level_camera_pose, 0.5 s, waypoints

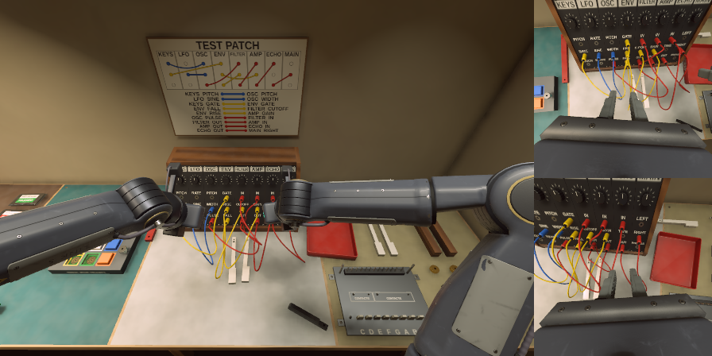R 39 531 426, -9 85 52, 99 0 17, 24. L -182 485 379, 9 85 52, 98 0 -17, 24. Base. Head 0 42. Camera 746, 0 67 74, 100 0 0
R510633356491585552599500517024 L454621345509585552598500483024 B500500500 E500500

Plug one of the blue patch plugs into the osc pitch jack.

L455621345 B545365500 E499500
